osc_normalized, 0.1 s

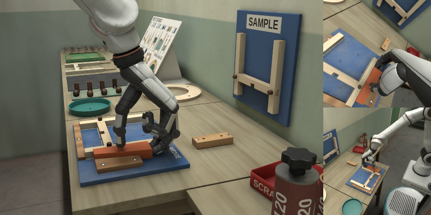R 509 175 41, -33 -1 -94, 94 3 -33, 59, tips 21 28 177, 34 109 178, 9 109 179, -14 57 94, -30 56 85. Base. Camera 392 -500 362, 24 91 -33, 97 -26 -2

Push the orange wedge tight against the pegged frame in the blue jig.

[-0.003, -0.001, -0.002, 0.000, 0.000, 0.000, 0.37, 0.000, 0.000, 0.000, 0.004, -0.007, 0.000, -0.001, -0.011, -0.004, 0.000, 0.000, 0.000, 0.000, 0.000, 0.000, 0.000, 0.000, 0.000]
